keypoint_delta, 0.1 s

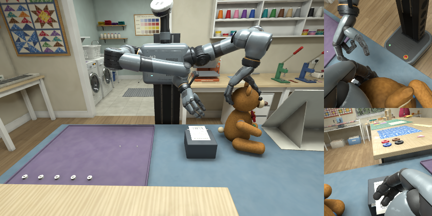R 188 335 685, 66 70 -28, -41 2 -91, 49, tips 17 14 124, 27 79 124, 6 79 125, -13 40 66. L 355 247 653, 42 90 -10, 86 -43 -28, 96, tips 18 14 121, 29 -103 124, 6 -106 124, -17 -98 121. Base. Camera 469, -1 42 91, 100 2 0

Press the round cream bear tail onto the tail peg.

R482477500501500504498500495t500500500i500500500m500500500r500500500 L500501500492505504507496500t502452500i497535502m497525500r500507501 B500500500
